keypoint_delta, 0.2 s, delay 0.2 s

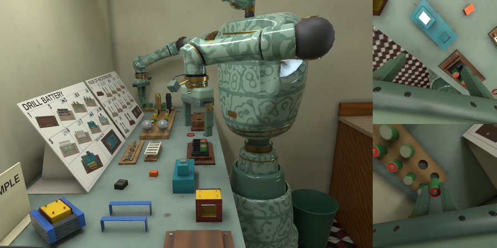R -285 312 1646, -1 100 0, -53 -1 -85, 21. L 25 237 761, 0 100 0, -47 0 88, 110. Base. Camera 1198, -1 29 96, 100 3 0

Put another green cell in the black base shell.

R515428458490501483515501518 L500500500 B500500500
